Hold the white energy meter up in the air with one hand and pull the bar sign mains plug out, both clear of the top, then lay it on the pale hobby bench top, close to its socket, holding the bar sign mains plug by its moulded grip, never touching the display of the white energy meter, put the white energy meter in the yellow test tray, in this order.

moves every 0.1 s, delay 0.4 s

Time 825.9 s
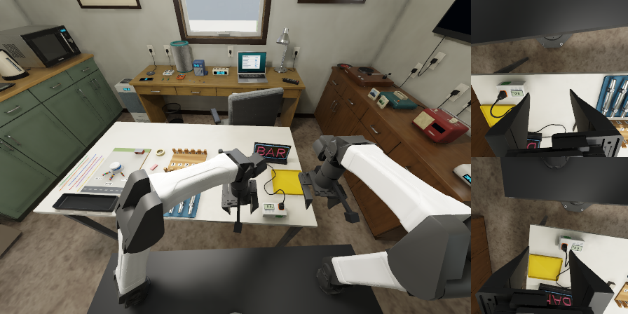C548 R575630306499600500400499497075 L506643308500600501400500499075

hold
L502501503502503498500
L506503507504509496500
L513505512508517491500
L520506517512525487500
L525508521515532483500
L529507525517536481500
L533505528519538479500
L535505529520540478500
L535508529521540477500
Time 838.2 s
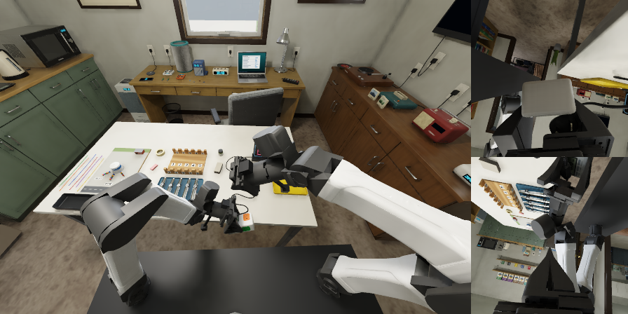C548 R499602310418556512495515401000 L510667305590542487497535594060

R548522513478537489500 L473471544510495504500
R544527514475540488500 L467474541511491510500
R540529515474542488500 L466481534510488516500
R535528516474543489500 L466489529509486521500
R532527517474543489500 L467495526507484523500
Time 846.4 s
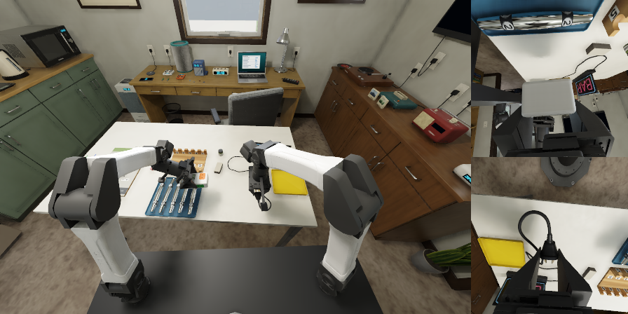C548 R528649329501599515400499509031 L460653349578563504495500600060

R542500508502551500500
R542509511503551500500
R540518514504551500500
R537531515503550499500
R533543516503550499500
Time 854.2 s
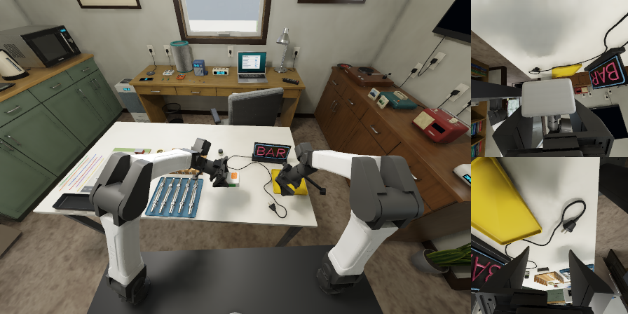C548 R563660345451585518456494411074 L499654351582556495506500600060

L570500512503501494500
L570502510502502494500
L568503508501502495500
L562505506500502496500
L555506504499501497500
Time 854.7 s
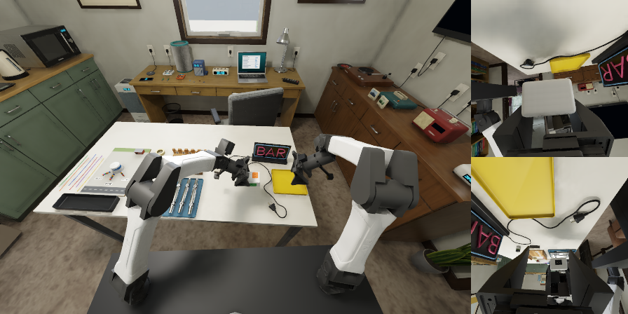C548 R569651353431571513481500402074 L523656353584553492510499599060

L544506502498501498500
L533506500498500499500
L520505500
L511503500498499500500
hold
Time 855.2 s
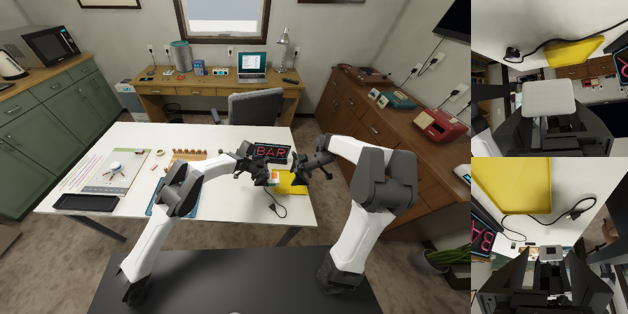C548 R568650351429570510485499401074 L546658354586549489514497599060

L504499502
hold
R497501502
R491499500503500502500
R484499499507500501500
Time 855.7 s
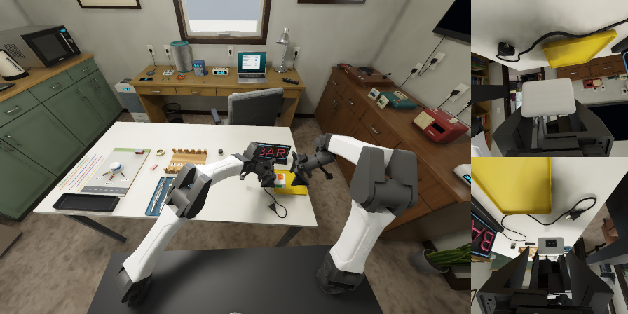C548 R568650351429570510485499401074 L552660354586549487515499599060

R477501499510500501500
R472502501512500500500
R473504508512500499500
R477510513510501499500
R479515512506501500500
R480516509503500500500
R482512506
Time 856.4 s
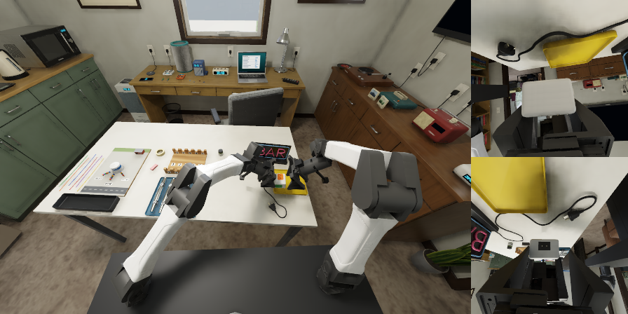C548 R563653348429570512486503401074 L551661354586549487514500599060

hold
hold
hold
R494509500497497505500
R491509500496494507500
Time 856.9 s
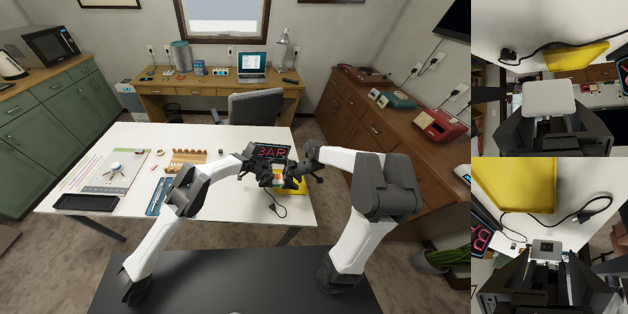C548 R558656352432571518485510402074 L549662355585552489512502599060

R490509501496493507500
hold
R494499501
hold
R497499500499499503460
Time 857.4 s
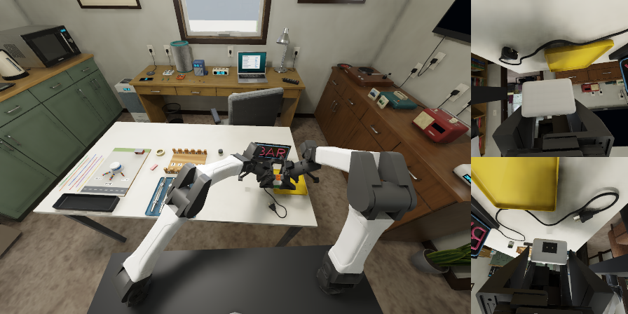C548 R556658352429569515487508401074 L550662354585552488512502599060

R497499501499499502460
R497500501499499502460
R497500501499499502490
R498500501499499502490
R498500501499499502490
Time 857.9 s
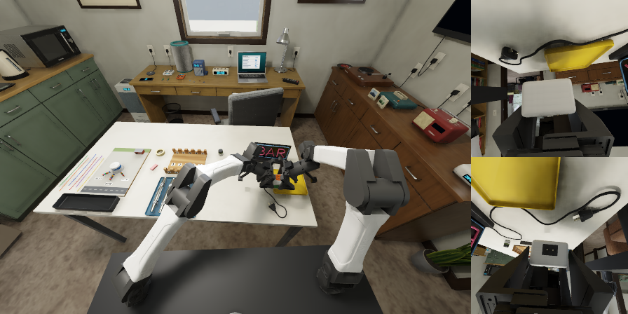C548 R555658352427567512490507401063 L550662354585552488512502599060

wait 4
L510491503503503495515
hold
L510492503503502495500
L508496501
R497497504 L498496499
R497496505502499502500 L484490499500501499500
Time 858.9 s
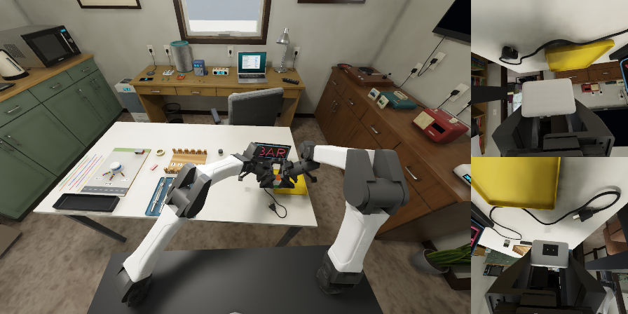C548 R555658352427567511491507401060 L550662354585552488512502599071

R497495505 L467483498500501500500
L453471496500501500500
R501495508502500503500 L443457499
R506495512502500504500 L441450499
R515497518502501506500 L444454493505502496500
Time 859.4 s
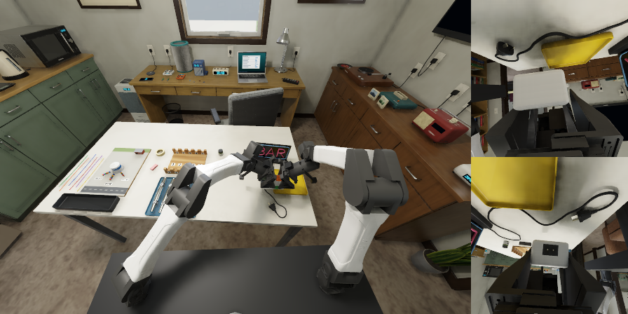C548 R555659352427567511491506401060 L550661355586550489513500599075

R525499523502503508500 L451466483504503496500
R535503525501505510500 L460478476
R538505524500506511500 L469488476
R538506523499506512500 L480491482
R536508523499505512500 L489490489
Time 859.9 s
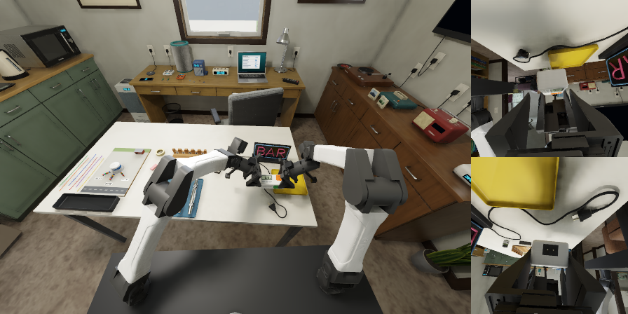C548 R556659353426567511491506401060 L531653354585551491510501599075

R533510522499505512500 L495489495503502497500
R530514520499505512500
R525518517499504511500
R520521513499503510500
R513521512501502508500
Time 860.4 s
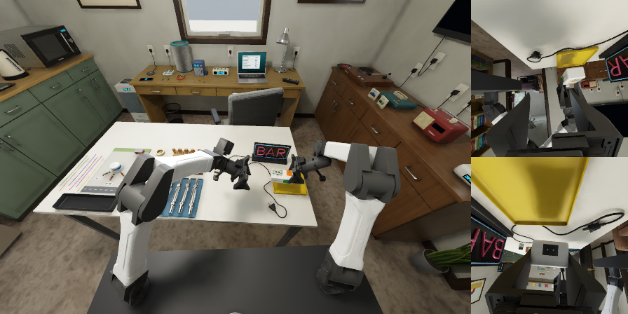C548 R572663362424562517481504402060 L519651347585552489512502599075

R507519512503500506500
R502512512504500505500
R500505511
R498499510505500504500
R498496509
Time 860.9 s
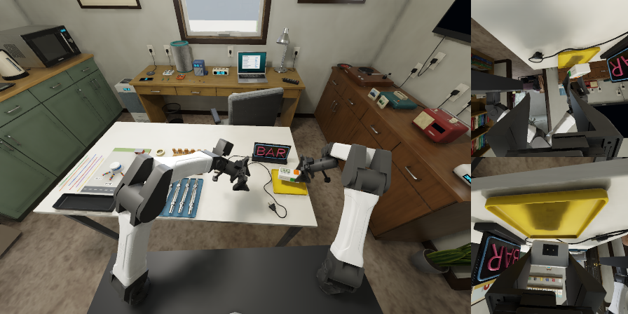C548 R584671368421558521476501403060 L519651346585552488513502599075

hold
R498499506
R499505503504500504500
R500512499505499503500
R501519496506498502500
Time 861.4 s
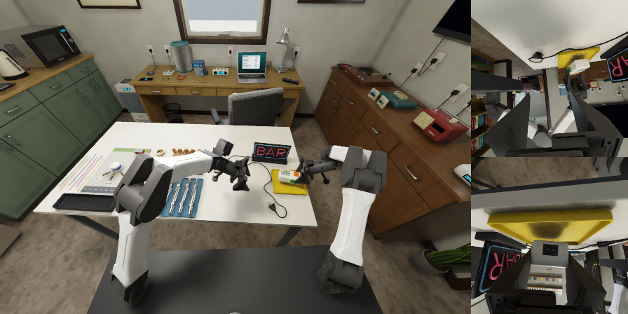C548 R585676369420557520476501403060 L519651346585552488513502599075

R500525494505498502500
R500528495505498502500
R500526499
R500521501
R501517501
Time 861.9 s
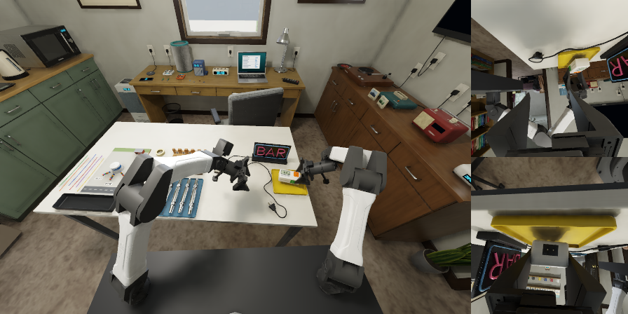C548 R586678369421557521477505403060 L519651346585552488513502599075

hold
hold
R501512501
R501508501502499500515
R501507501
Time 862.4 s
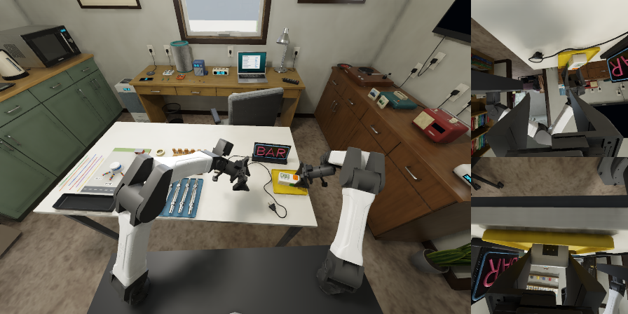C548 R586682368420556522478507403060 L519651346585552488513502599075

hold
hold
R502505500
R506498499499500501500
R512487498
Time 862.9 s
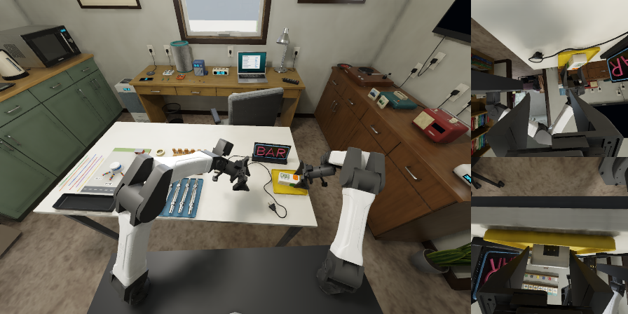C548 R586682369420555522479508403075 L519651346585552488513502599075

R523470497499500499500 L500487501
R532455496500500498500
R534445492500500497500
R532439489
R523441487
R514448487
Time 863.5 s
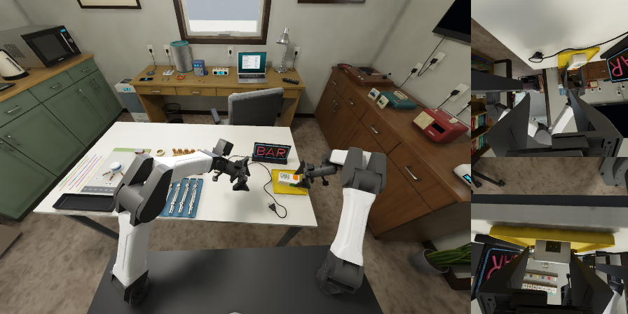C548 R588680369420555522479509403075 L519651346585552488513502599075

R506463489500497498500
hold
hold
hold
hold
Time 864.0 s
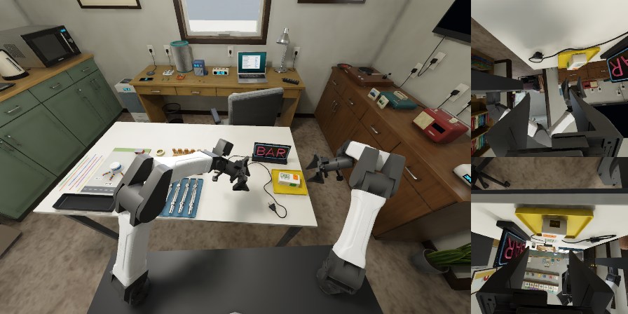C548 R599664367421556524477510403075 L519651346585552488513502599075

hold
hold
hold
hold
hold
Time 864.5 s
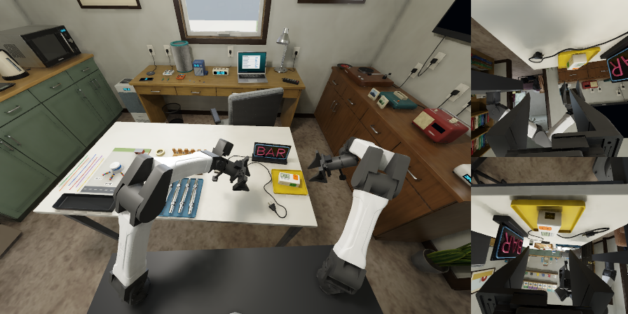C548 R598661365420556521479507403075 L519651346585552488513502599075

hold
hold
hold
hold
hold
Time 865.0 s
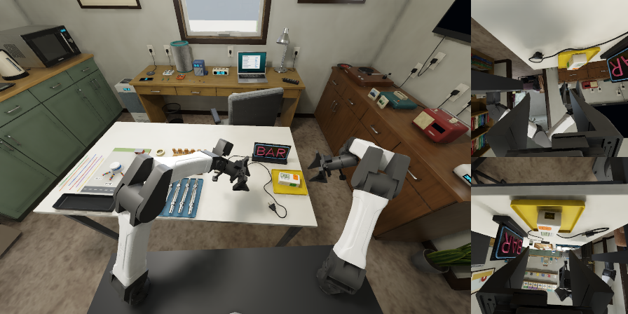C548 R598661365420556521479507403075 L519651346585552488513502599075

hold
hold
hold
hold
hold
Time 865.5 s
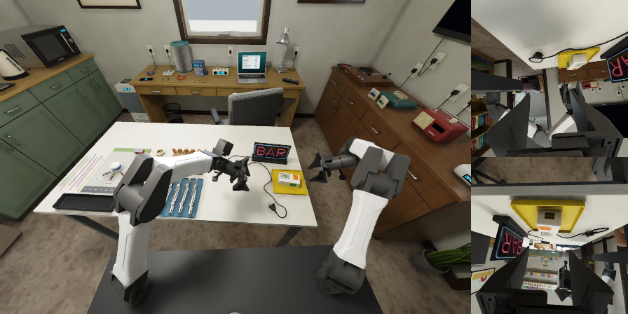C548 R598661365420556521479507403075 L519651346585552488513502599075

done
